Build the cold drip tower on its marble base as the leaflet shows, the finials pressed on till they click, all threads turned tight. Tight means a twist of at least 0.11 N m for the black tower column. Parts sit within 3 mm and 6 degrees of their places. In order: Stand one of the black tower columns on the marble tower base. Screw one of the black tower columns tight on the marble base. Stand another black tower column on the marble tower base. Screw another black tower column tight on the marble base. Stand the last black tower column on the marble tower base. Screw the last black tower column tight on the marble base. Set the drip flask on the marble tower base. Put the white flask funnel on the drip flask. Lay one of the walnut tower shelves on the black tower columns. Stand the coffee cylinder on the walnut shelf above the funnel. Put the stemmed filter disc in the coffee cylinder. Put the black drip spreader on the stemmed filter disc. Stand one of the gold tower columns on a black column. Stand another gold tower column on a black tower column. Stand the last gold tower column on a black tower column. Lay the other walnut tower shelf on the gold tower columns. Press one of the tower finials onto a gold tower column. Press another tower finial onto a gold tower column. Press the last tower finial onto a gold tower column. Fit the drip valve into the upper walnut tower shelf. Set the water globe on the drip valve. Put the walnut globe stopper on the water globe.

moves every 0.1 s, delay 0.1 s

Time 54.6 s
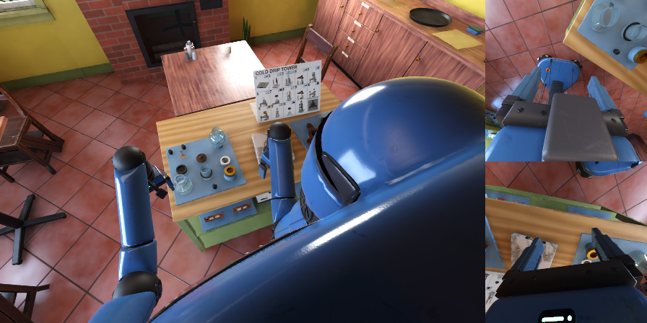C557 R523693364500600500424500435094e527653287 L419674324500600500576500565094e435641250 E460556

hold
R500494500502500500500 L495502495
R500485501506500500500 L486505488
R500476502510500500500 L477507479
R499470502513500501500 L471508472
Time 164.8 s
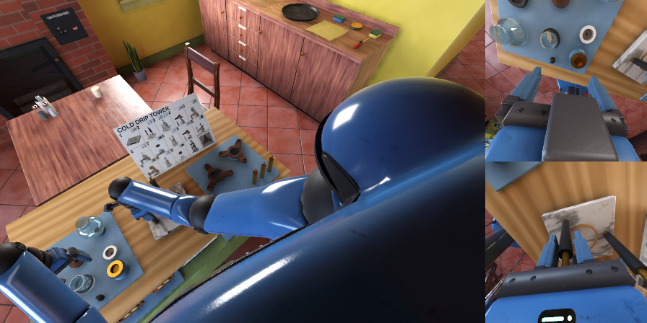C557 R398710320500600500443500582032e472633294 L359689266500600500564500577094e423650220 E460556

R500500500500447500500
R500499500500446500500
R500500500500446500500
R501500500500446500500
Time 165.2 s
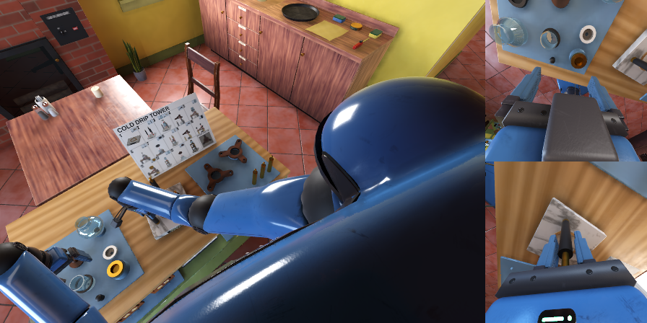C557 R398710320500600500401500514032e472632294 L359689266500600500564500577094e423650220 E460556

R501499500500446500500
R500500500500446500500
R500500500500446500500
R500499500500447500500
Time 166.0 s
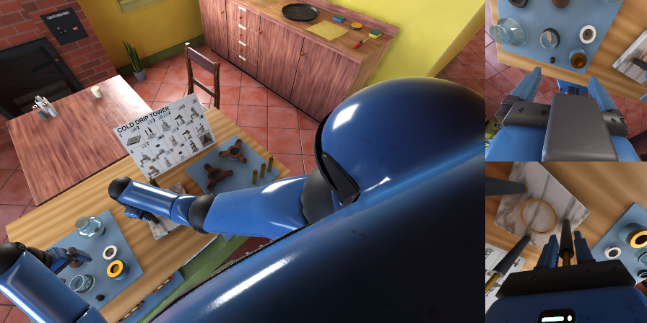C557 R398710320500600500506500400032e471632294 L359689266500600500564500577094e423650220 E460556

R500499500501446500500
R501499500501446501500
R501500499500446500500
R500500500500447500500
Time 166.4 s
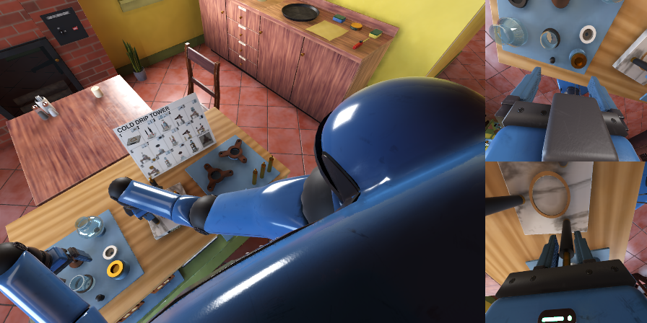C557 R399710320499600500572501430032e472633294 L359689266500600500564500577094e423650220 E460556

R500500500500447500500
R500500500500446500500
R500499500500446500500
R500499500500446500500
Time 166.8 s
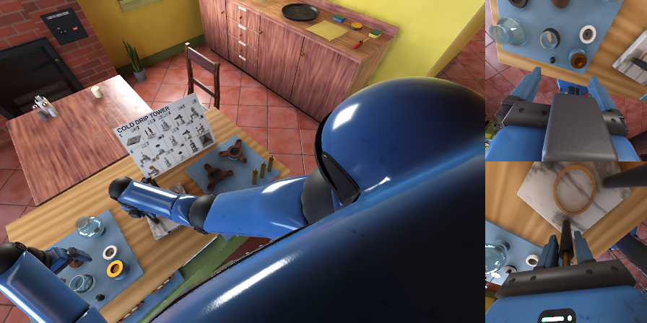C557 R398710320500600500599500516032e472633294 L359689266500600500564500577094e423650220 E460556

R500500500500446500500
R500500500500446501500
R500500500500455501500
R501500500500476500500
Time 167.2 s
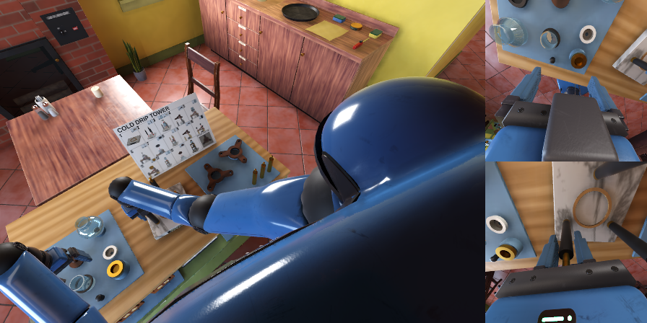C557 R398710320499600499559501581032e472633294 L359689266500600500564500577094e423650220 E460556

hold
hold
R500499500500500500468
hold
hold
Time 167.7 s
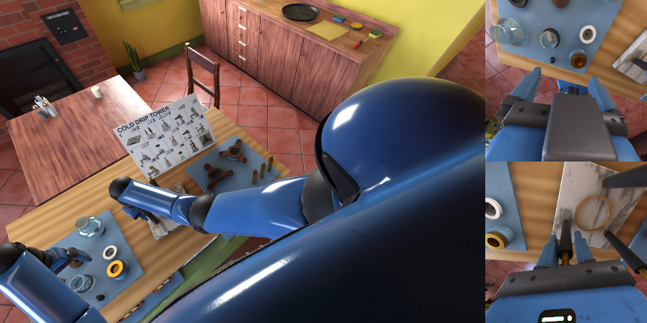C557 R398710320500600499554501584032e472633294 L359689266500600500564500577094e423650220 E460556

hold
R500500500
hold
R500500500500502500500
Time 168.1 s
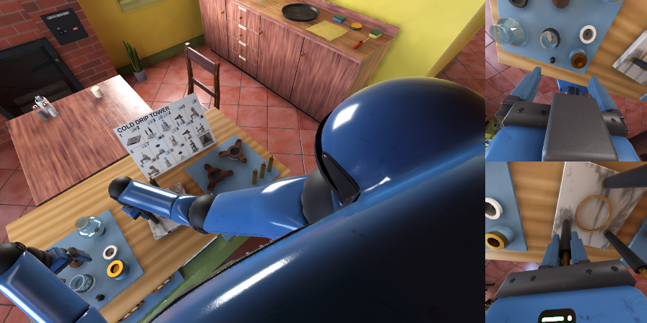C557 R398710320500600500554500584022e472632294 L359689266500600500564500577094e423650221 E460556

R500500500500518500500
R500500500500538500500
R500500500500548500500
R500500500500550500500
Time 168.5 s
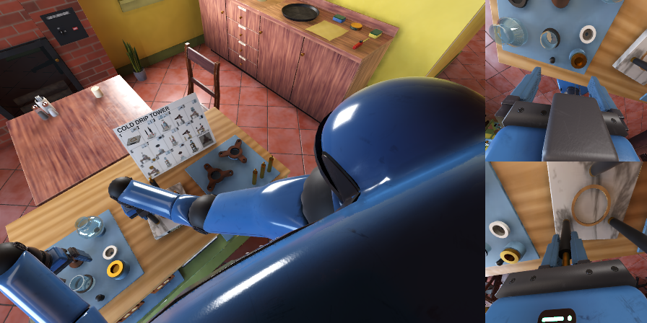C557 R398710320500600500587500549022e472633294 L359689266500600500564500577094e422650220 E460556

R500500500500550500500
R500500500500550500500
R500500500500550499500
R500500500500550499500
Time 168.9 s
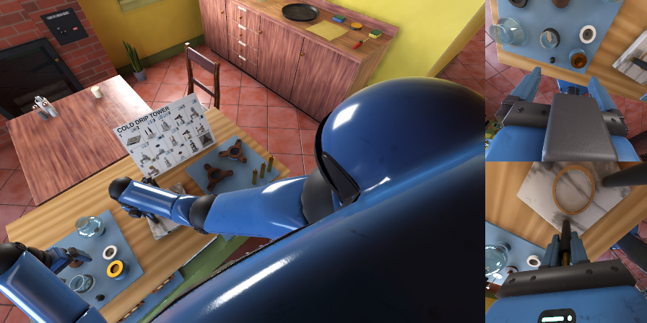C557 R398710320500600500599500484022e472633294 L359689266500600500564500577094e422650220 E460556

R500500500500550500500
R500500500500550499500
R500500500499550499500
R500499500499550500500
